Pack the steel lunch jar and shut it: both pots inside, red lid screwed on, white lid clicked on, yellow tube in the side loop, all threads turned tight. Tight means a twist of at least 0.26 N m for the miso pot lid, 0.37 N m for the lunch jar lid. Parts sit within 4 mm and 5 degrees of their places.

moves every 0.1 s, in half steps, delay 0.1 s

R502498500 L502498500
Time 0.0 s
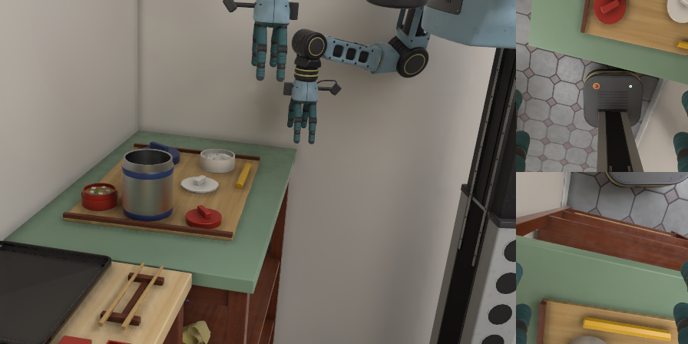C521 R535609615500600500508500400112t519434631i519566631m481566631r481434631e605562647 L508554534500600500493500600112t519566631i519434631m481434631r481566631e552505471

B501500503
B502500511
B505500522
L502500498 B508501533
B511501544
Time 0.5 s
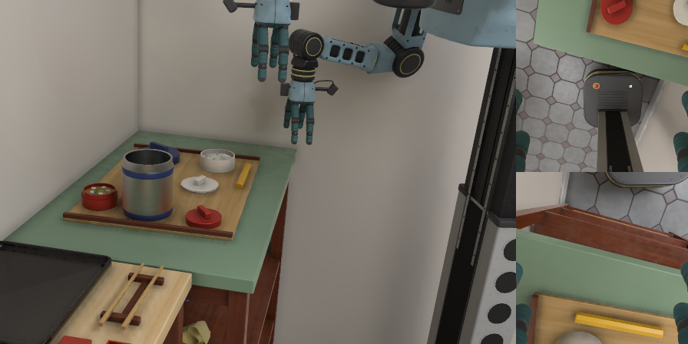C521 R532609611500600500512500401112t519434631i519566631m481566631r481434631e601562647 L509554530500600500488500599112t519566631i519434631m481434631r481566631e553504469

B512501553
B514501562
B516502569
B518502576
B518502580
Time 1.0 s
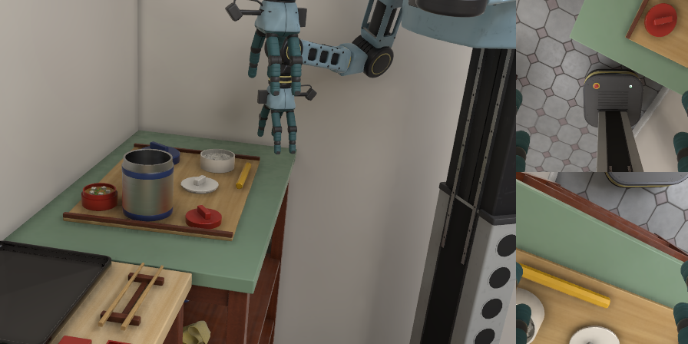C521 R517609589500600500532500405112t519434631i519566631m481566631r481434631e579562639 L511554505500600500468500595112t519566631i519434631m481434631r481566631e567505456

R502500498 B519502583
B520502585
B520502585
B519502583
B518502579
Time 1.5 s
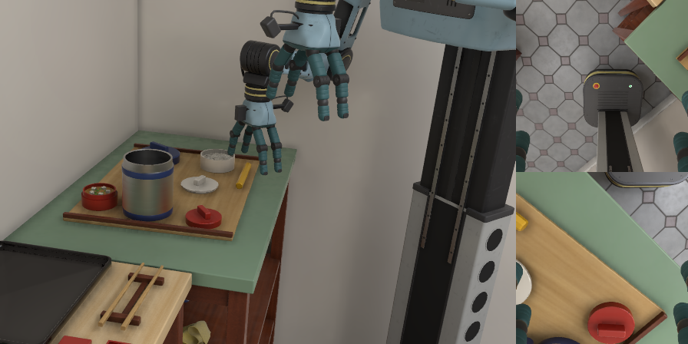C521 R505609554500600500559500419112t519434631i519566631m481566631r481434631e550562620 L524554471500600500442500581112t519566631i519434631m481434631r481566631e591504441

B517502574
B516502568
B514501560
B512501551
B509501542
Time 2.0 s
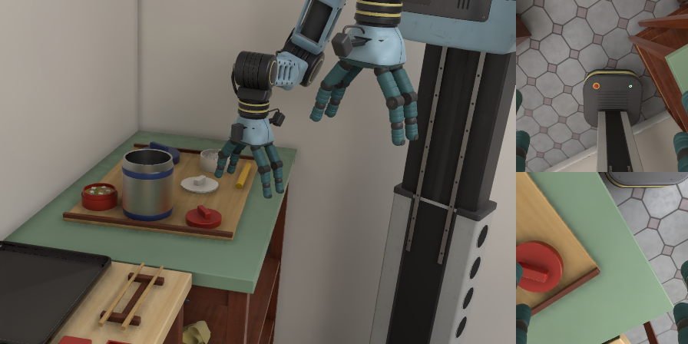C521 R503609526500600500575500434112t519434631i519566631m481566631r481434631e530562597 L540554449500600500425500566112t519566631i519434631m481434631r481566631e615504434

B507501531
B504500520
hold
hold
hold
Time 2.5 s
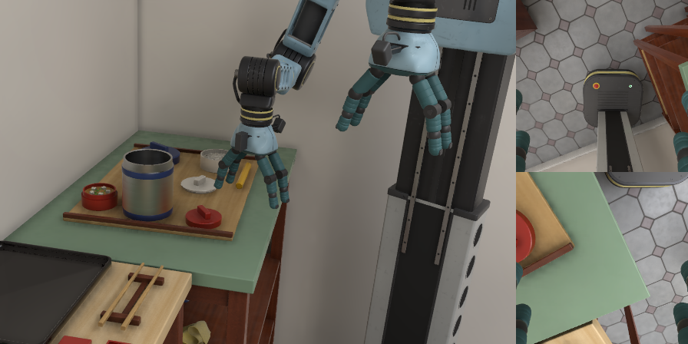C521 R505609513500600500581500442112t519434631i519566631m481566631r481434631e524562587 L549554441500600500419500558112t519566631i519434631m481434631r481566631e625504434

hold
hold
hold
hold
hold
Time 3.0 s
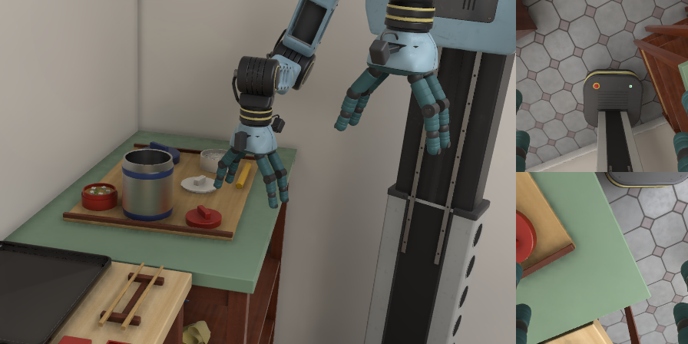C521 R504609514500600500581500442112t519434631i519566631m481566631r481434631e524562587 L549554441500600500419500558112t519566631i519434631m481434631r481566631e625504434

hold
R490494515500494500500t500512500i500488500m500488500r500512500
R476488527500486500500
R459482543500460500500t500511500i500489500m500489500r500511500
R446478554500436500500t500510499i500490499m500490499r500510499
R442476559500416500500t500511500i500490500m500490500r500510500
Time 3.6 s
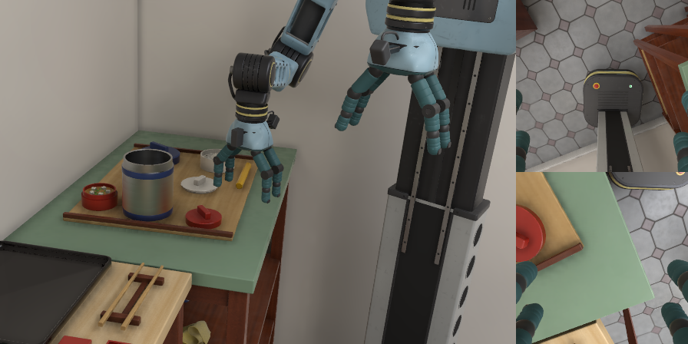C521 R502608516500600500585500448093t519446631i519555632m481555632r481445632e522561590 L549554441500600500419500558112t519566631i519434631m481434631r481566631e625504434

R444478557500406500500t500511500i500489500m500489500r500511500e435442558
R445480556500402500500t500512500i500489500m500489500r500511500e439438553
R446482554500400500500t500511500i500489500m500489500r500511500e443434551
R447484557500402500500t500512500i500489500m500489500r500511500e446430551
R445488556500408500500t500511500i500489500m500489500r500511500e453430547
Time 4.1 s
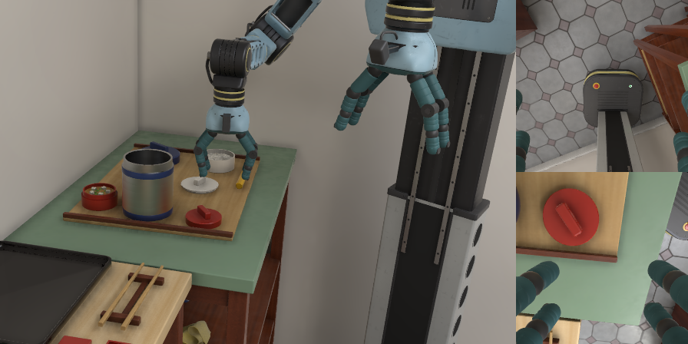C521 R490604527500600500600500506061t519463631i519540631m481540631r481460631e509550602 L549554441500600500419500558112t519566631i519434631m481434631r481566631e625504434

R453500549500428500500t500505500i500489500m500489500r500511500
R463510539501450501500t500504500i500495500m500495500r500505500
R479512524i500498499m500498499r500502499
Rt500506498i500493498m500493498r500507498
R499502504499496501500t500501500i500498500m500498500r500502500
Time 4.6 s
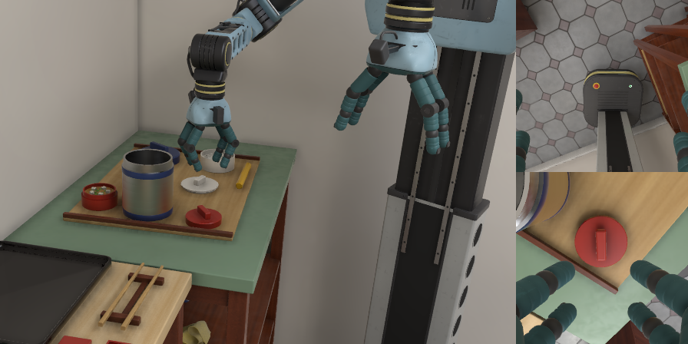C521 R482604536501600500587499548040t519473631i519528632m481528632r481472632e503539609 L549554441500600500419500558112t519566631i519434631m481434631r481566631e625504434

hold
hold
hold
hold
R501508501e498512496 L503508500e499510501
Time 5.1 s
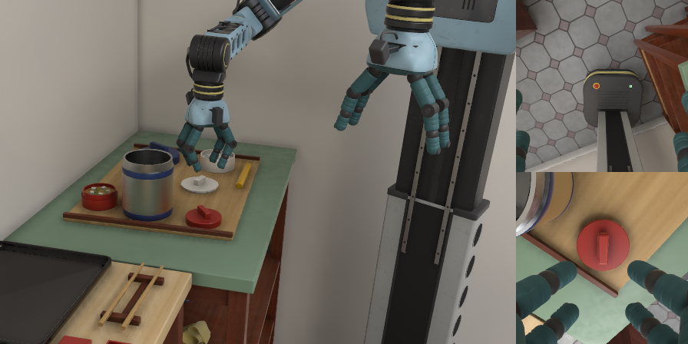C521 R481605536500600500586500551036t519474631i519526631m481526631r481474631e503539609 L549554441500600500419500558112t519566631i519434631m481434631r481566631e625504434

R501524501e498526496 L503524500e499526501
R503544500e498544496 L503544500e499544501
R503560500e501556496 L504560501e499556501
R503562500e501560496 L504564501e500560500
R501560501e500560497 L503562503e500558500
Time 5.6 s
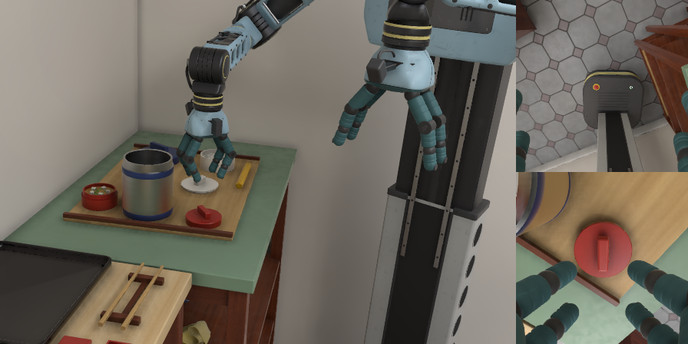C521 R481612536500600500586500551036t519474631i519527631m481527631r481473631e503544609 L549561441500600500419500558112t519566631i519434631m481434631r481566631e625510434

R503558503e499560499 L501560501e499560501
R503558503e499562499 L501558501e497560500
R504550501e497560497 L503552500e497558500
R503536500e496548499 L504536501e499544499
Re497528497
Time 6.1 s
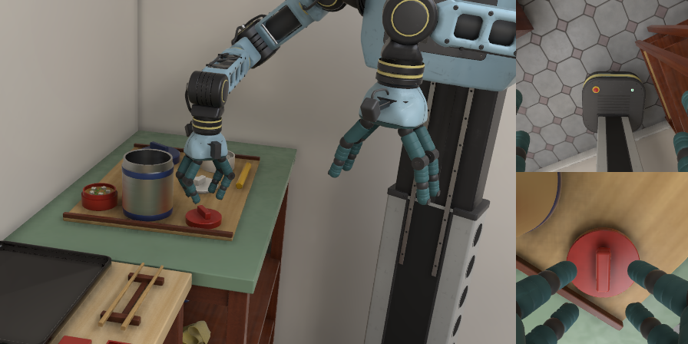C521 R481623536500600500586500551036t519474631i519527631m481527631r481473631e503555609 L549572441500600500419500558112t519566631i519434631m481434631r481566631e625521434

hold
hold
Rt500502500i500498500m500498500r500502500
R503508503t500506500i500494500m500494500r500506500 L503500500
R503518503
R503530503t500506500i500494500m500494500r500506500
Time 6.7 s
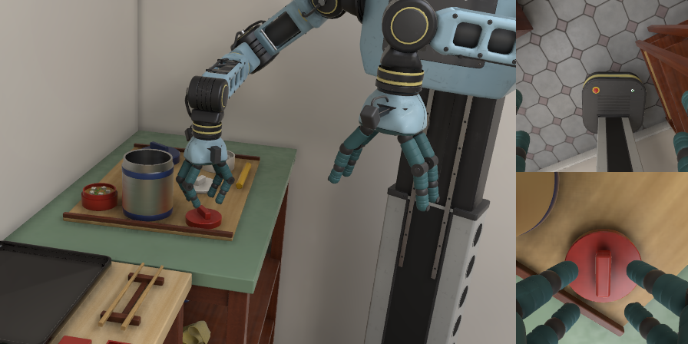C521 R481625536500600500586500551034t519475631i519526631m481526631r481474631e503559609 L549574442500600500419500558112t519566631i519434631m481434631r481566631e625524434

R504536501501500501500t500506500i500494500m500494500r500506500
R504534501t500506500i500494500m500494500r500506500
R504528501t500506500i500494500m500494500r500506500
Rt500506500i500494500m500494500r500506500
Rt500506500i500494500m500494500r500506500
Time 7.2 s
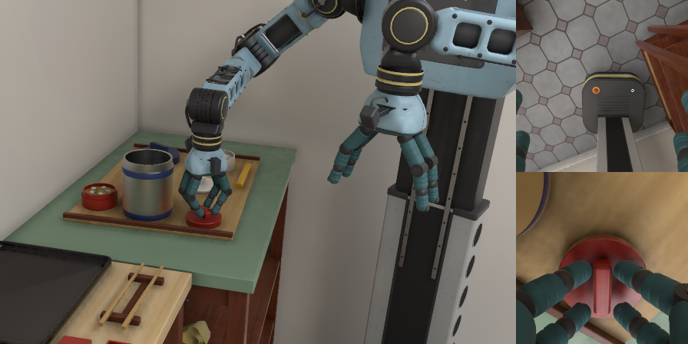C521 R481631537500600500586500551014t519486631i519516631m481516631r481484631e504561608 L549574441500600500419500558112t519566631i519434631m481434631r481566631e625524434

Rt500500499i500499500m500494500r500501500
Rt500512494i500482492m500483492r500517492
Rt500523487i500466479m500467479r500533479
Rt500531480i500457466m500458466r500543466
Ri500458467
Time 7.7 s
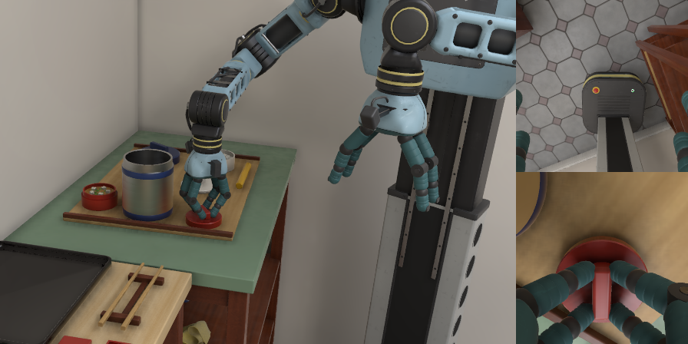C521 R481632537500600500586500551008t519488631i519512631m481511631r481487631e504561608 L549574441500600500419500558112t519566631i519434631m481434631r481566631e625524434

hold
Rt500529482
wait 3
R504500501
hold
hold
R504478501500502500500
R501454501
R497410500500508500500e486478509
R490376499500512500500e482474508
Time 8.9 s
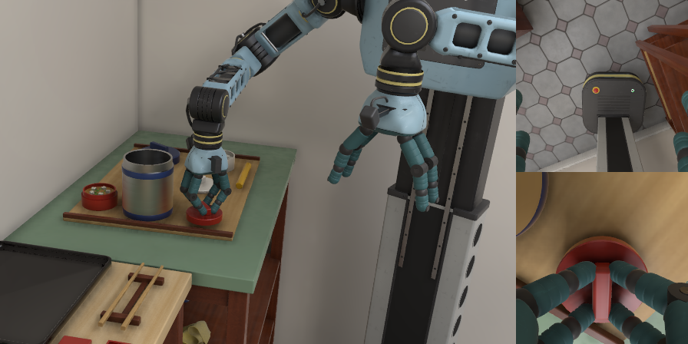C521 R481629537500600500586500550007t519489630i519512631m481511631r481488631e504560609 L549574441500600500419500558112t519566631i519434631m481434631r481566631e625524434

R481350497500518500500
R469340496501524499500
R450340496501528499500e447450488
R432346498501530499500e431420487
R411360501501532499500e428408482
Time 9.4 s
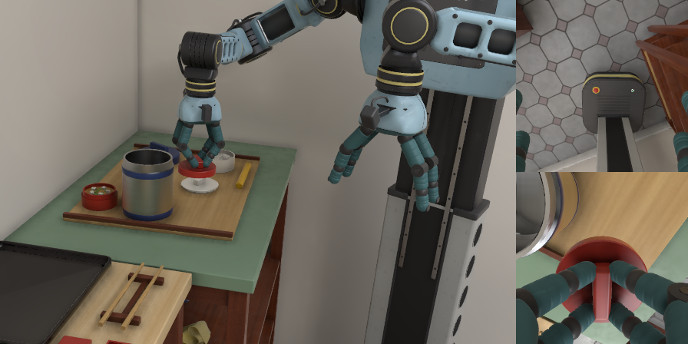C521 R475601536500600500592500538007t519489630i519512631m481511631r481488631e499554609 L549574441500600500419500558112t519566631i519434631m481434631r481566631e625524434

R391376505501534499500e432396483
R370400513500536500500e442396481
R358428524500536500500e451396480
R352468534499536501500e462418477
R352506545500536503500e471454472
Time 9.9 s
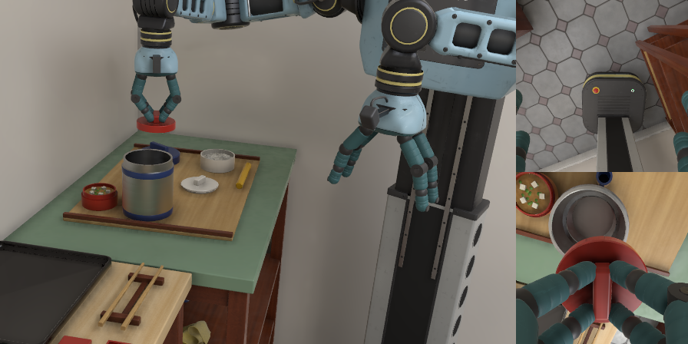C521 R452581538501600501599498516007t519489630i519512631m481511631r481488631e487536606 L549574441500600500419500558112t519566631i519434631m481434631r481566631e625524434

R363550552500536503500e483502468
R381588555500536503500
R409620548500532503500
R433642539502530504500
R459652528502526504500
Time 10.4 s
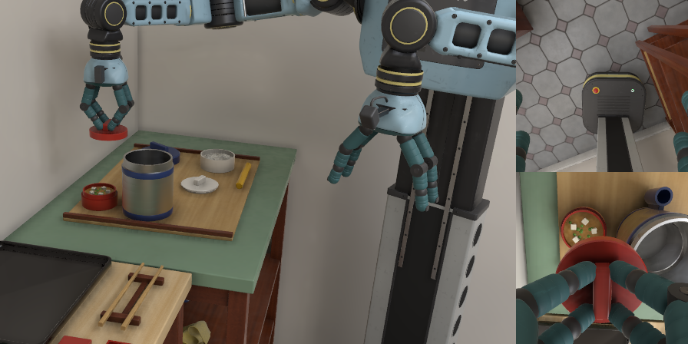C521 R427593547502600499600498492007t519489630i519512631m481511631r481488631e483535600 L549574441500600500419500558112t519566631i519434631m481434631r481566631e625524434

R476652518502522504500
R491628510502514504500
R499596504502508504500
R504558501
hold
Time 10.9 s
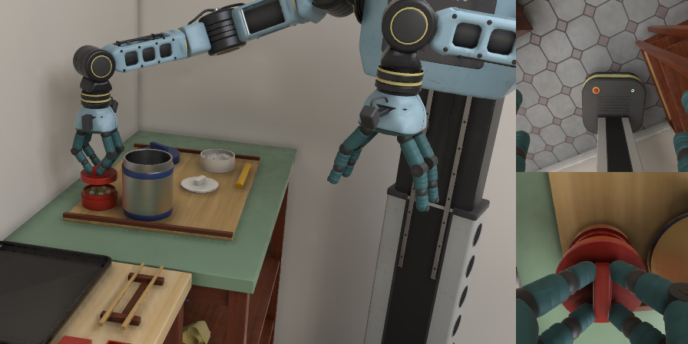C521 R422618550501600500598499480007t519489630i519512631m481511631r481488631e484547592 L549574441500600500419500558112t519566631i519434631m481434631r481566631e625524434

hold
hold
Rt500528483m500459466
hold
R503500500
R501504501
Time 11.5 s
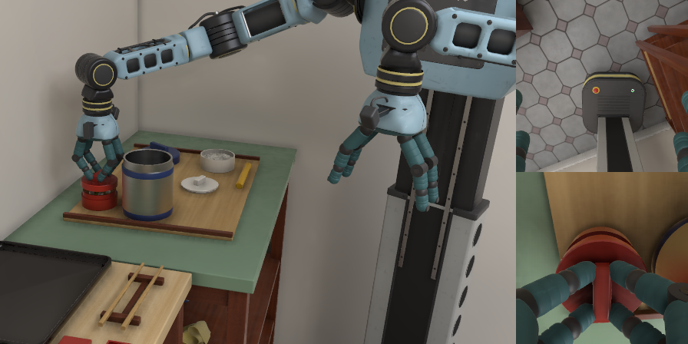C521 R422621550500600500598500480007t519489630i519512631m481511631r481488631e485549592 L549574441500600500419500558112t519566631i519434631m481434631r481566631e625524434

R501510501500500497500
R501516501
R501518501
R503516500
R503514500500504500500
